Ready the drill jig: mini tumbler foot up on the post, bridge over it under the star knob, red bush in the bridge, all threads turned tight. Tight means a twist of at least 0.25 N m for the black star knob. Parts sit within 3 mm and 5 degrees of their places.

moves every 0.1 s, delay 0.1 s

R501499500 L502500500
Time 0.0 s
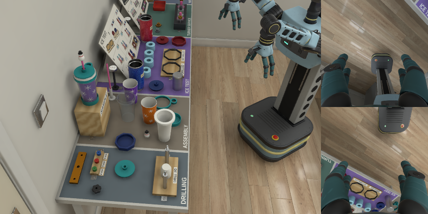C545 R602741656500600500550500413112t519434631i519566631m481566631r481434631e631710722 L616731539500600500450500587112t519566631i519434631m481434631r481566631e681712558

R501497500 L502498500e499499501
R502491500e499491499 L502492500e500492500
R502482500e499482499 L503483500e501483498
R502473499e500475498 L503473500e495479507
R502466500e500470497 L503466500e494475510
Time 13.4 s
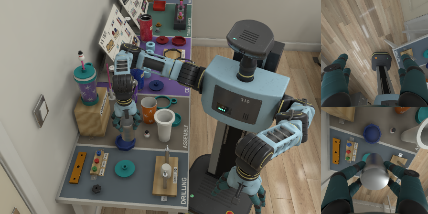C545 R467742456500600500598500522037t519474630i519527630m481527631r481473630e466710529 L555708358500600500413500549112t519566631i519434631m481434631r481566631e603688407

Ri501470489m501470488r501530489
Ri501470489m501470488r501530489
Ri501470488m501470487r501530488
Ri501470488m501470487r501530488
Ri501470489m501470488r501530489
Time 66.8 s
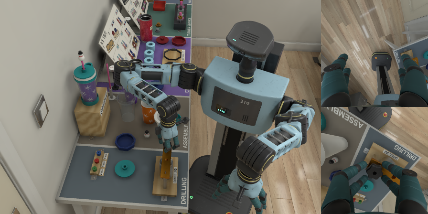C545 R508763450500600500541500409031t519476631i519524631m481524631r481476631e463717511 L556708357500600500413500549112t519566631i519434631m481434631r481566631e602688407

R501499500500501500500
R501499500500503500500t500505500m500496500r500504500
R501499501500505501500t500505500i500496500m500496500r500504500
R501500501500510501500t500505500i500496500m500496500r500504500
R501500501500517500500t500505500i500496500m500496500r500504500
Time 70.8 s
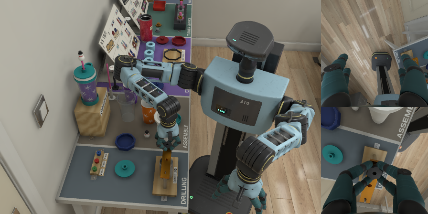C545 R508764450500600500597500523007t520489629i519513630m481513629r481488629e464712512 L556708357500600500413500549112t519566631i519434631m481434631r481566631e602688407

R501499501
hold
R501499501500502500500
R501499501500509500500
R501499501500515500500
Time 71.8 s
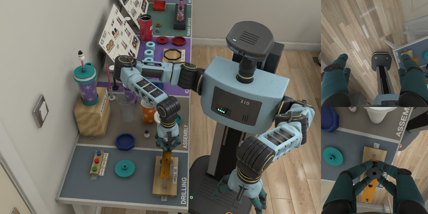C545 R508764450500600500599500512007t520489629i519512630m481513629r481488629e464712512 L556708357500600500413500549112t519566631i519434631m481434631r481566631e602688407

hold
Rr500526485
R501499501500501500500t499513493i500477487m500477487r500523487
R501499501500499500500t499503499i500491496m500491496r500509496
R501499501500498500500t499491502i500506501m500506501r500493501
Rt499488502i500511502m500510502r500489502
Rt499487502i500512502m500511502r500488502
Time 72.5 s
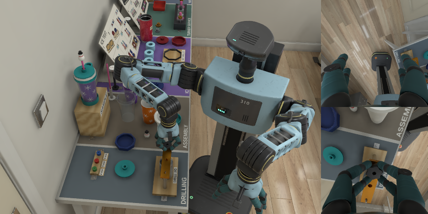C545 R508764450500600500599500514013t520485630i519514630m481516630r481485630e464712512 L556708357500600500413500549112t519566631i519434631m481434631r481566631e602688407

Rt498491501i500511501m500509501r500490501
R501499500t499498500i500504500m500503500r500496500
R501498500r500499500
R499490500t500502500i500498500m500499500r500502500
R494479501
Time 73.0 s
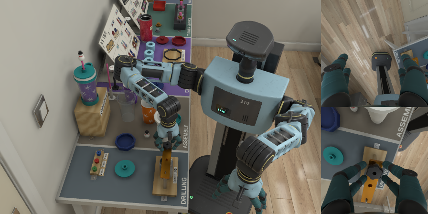C545 R508763450500600500599500514033t518476631i519525631m481524631r481475631e464712512 L556708357500600500413500549112t519566631i519434631m481434631r481566631e602688407

R479476500500498500500
R457482499500493500500
R439495499500486500500
R428507499500478500500
R424517500500473501500
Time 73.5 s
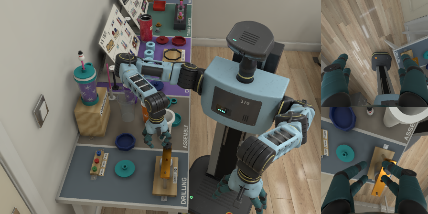C545 R491758449501600500596499526031t518476631i519523631m481524631r481477631e464715520 L556708357500600500413500549112t519566631i519434631m481434631r481566631e602688407

R423522499500470501500
R423526499500468502500e501509512
R423527499500468502500e500506506
R424528500499468502500e500505500
R425528500499469502500e498505493
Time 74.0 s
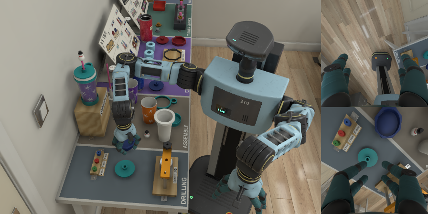C545 R460767449502600500577498564031t518476631i519523631m481524631r481477631e464719525 L556708357500600500413500549112t519566631i519434631m481434631r481566631e602688407

R432529500499471502500e498505489
R441530500500474503500e498504486
R454528500499480503500
R467524500
R479518500
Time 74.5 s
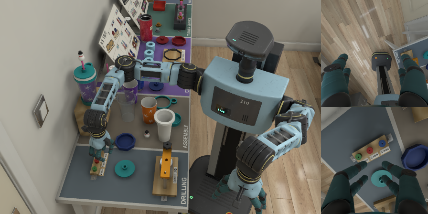C545 R438778449502600500553499585031t518476631i519523631m481524631r481477631e463720522 L556708357500600500413500549112t519566631i519434631m481434631r481566631e602688407

hold
R497504500500499501500
hold
hold
hold
R501512500500503501500t500502500i500498500m500498500r500502500
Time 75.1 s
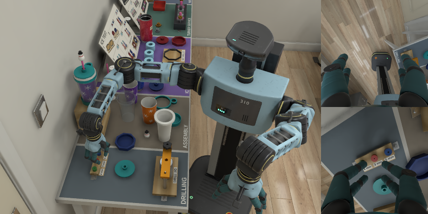C545 R434782449500600500551500586031t518476631i519523631m481524631r481477631e463721520 L556708357500600500413500549112t519566631i519434631m481434631r481566631e602688407

R501523500500505501500t500505498i500493498m500493498r500507498
R501528500t500501500i500499500m500499500r500501500
R501526500500503500500m500499500
R501517501t500499501m500501501r500498501
Ri500501500
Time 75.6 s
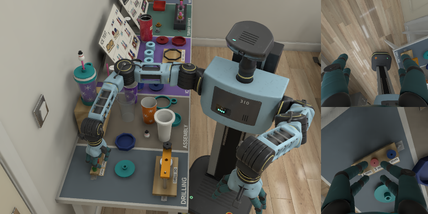C545 R434791448500600500555500584027t518478631i519521631m481521631r481479631e463723519 L555708357500600500413500549112t519566631i519434631m481434631r481566631e602688407

hold
hold
hold
R501499500t500506500i500495500m500494500r500505500
hold
Rt500506500m500494500r500505500
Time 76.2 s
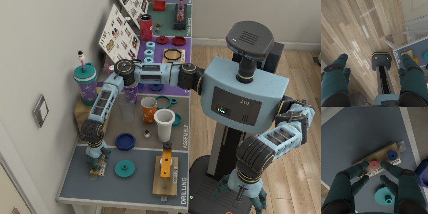C545 R434792448500600500555500584020t518483631i519518631m481518631r481481631e463723519 L556708357500600500413500549112t519566631i519434631m481434631r481566631e602688407

Rt500501500m500499500
Rt500504498i500494498m500494498r500506498
Rt500508496i500487495m500488495r500511495
R501497500t500511495i500484493m500485493r500515493
R501486500m500489495r500511495
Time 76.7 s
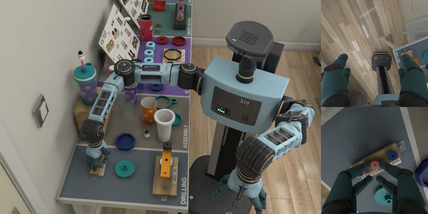C545 R434792448500600500555500584015t518486630i519517631m481506628r481492627e463723519 L556708357500600500413500549112t519566631i519434631m481434631r481566631e602688407

R504472500t500510497i500484494
R516459498500504500500
R530452494500508500500
R547454489500512500500
R560460486500516500500
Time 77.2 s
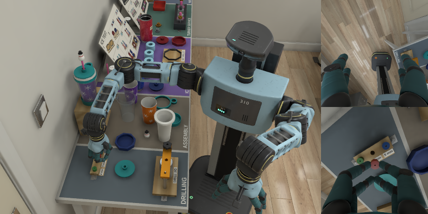C545 R441778447500600499560501580014t518486631i519517631m481506627r481493627e463720521 L556708357500600500413500549112t519566631i519434631m481434631r481566631e602688407

R568465485500518500500e500489491
R571467485501519499500e500486487 Le498502500
R572468484501519499500
R573468484501520499500
R573469484500520499500
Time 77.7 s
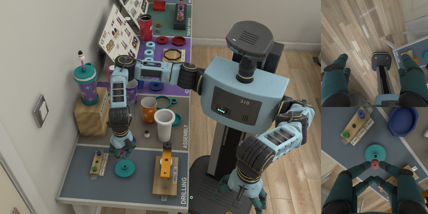C545 R468764440499600500579501562014t518486631i519517631m481506627r481493627e463716516 L556708357500600500413500549112t519566631i519434631m481434631r481566631e602688407

R574470484500520499500
R574475485500519499500
R573480485500518499500e509479460
R567488486500515499500
R559495487500511499500
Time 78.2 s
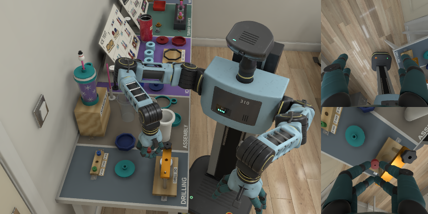C545 R496755433499600500592502540014t518486631i519517631m481506627r481493627e465708503 L556708357500600500413500549112t519566631i519434631m481434631r481566631e602688407

R544503491500507499500
R531508494
hold
R509504500
R504501500500500499500
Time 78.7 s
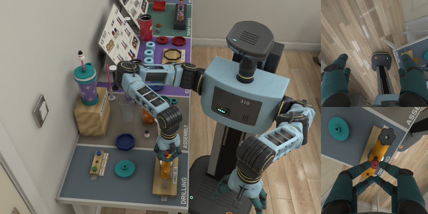C545 R508757430499600500594501534014t518486631i519517631m481506627r481493627e468706495 L556708357500600500413500549112t519566631i519434631m481434631r481566631e602688407

hold
hold
hold
R500505501
R500511502
R500515502
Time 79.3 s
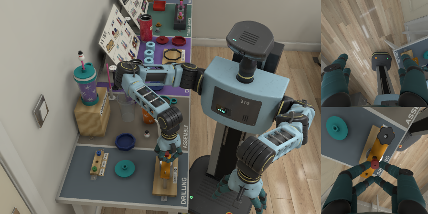C545 R508758430500600500594500534014t518486631i519517631m481506627r481493627e468707495 L556708357500600500413500549112t519566631i519434631m481434631r481566631e602688407

R500515501
R500514501
R501512501
R501510501
R501508501
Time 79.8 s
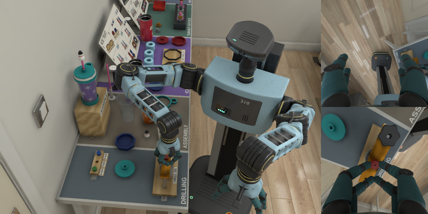C545 R508763430500600500594500534014t518486631i519517631m481506627r481493627e467709495 L556708357500600500413500549112t519566631i519434631m481434631r481566631e602688407

hold
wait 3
Rt500504498i500492497m500497499r500502499
R501499500t500501500i500501500m500499500r500499500
Rt500498500i500502500m500502500r500498500
Rt500496500i500504500m500504500r500496500
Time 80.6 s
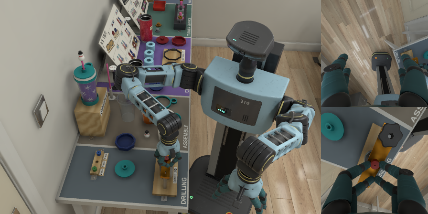C545 R508765430500600500594500534017t518485631i519518631m481506628r481492627e467710495 L556708357500600500413500549112t519566631i519434631m481434631r481566631e602688407

Rt500489500i500510500m500514502r500489502
R501497501t500485500i500515500m500520503r500482503
R501489501t500489500i500509500m500518503r500483503
R501480501m500512502r500488502
R501467501m500507501r500493501
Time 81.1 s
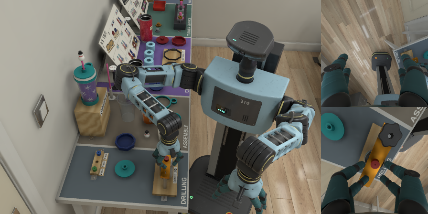C545 R508763430500600500594500534044t518470631i519531631m481525630r481475630e467709495 L556708357500600500413500549112t519566631i519434631m481434631r481566631e602688407

R501457501
R501452501e506481499
R501454501e507481498
R501461501m500501500r500499500
R501470501
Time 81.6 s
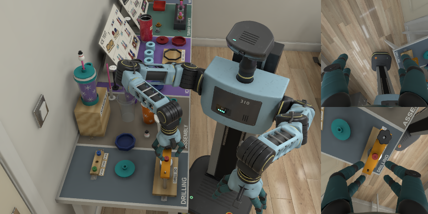C545 R508748430500600500594500534045t518469631i519531631m481530631r481470631e468704495 L556708357500600500413500549112t519566631i519434631m481434631r481566631e602688407

R501481500
R501490500
hold
hold
hold
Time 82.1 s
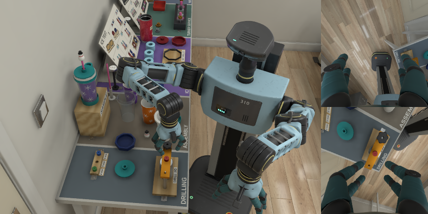C545 R508741430500600500594500534045t518469631i519531631m481530631r481470631e470701495 L556708357500600500413500549112t519566631i519434631m481434631r481566631e602689407

hold
hold
hold
hold
hold
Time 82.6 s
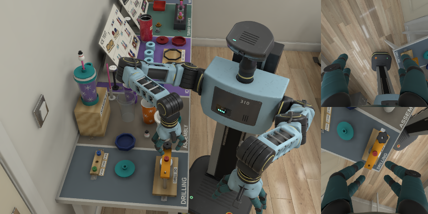C545 R508741430500600500594500534045t518469631i519531631m481530631r481470631e470701495 L556708357500600500413500549112t519566631i519434631m481434631r481566631e602688407

hold
hold
hold
hold
hold
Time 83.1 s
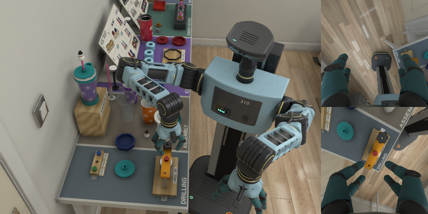C545 R508741430500600500594500534045t518469631i519531631m481530631r481470631e470701495 L556708357500600500413500549112t519566631i519434631m481434631r481566631e602688407

done
